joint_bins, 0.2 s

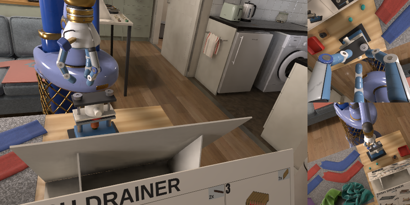R joints -9 21 -38 97 14 67 134, 476 -159 1023, 0 -1 -100, -97 -23 0, 35, tips 0 -26 147, 22 13 147, -22 13 147. Torso joints 504. Base. Camera 980 -381 1285, -61 61 -52, 65 75 12

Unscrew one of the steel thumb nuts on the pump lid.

120 134 111 131 138 126 201 63 128 128 128 128 128 128 128 128 128 128 128 128 128
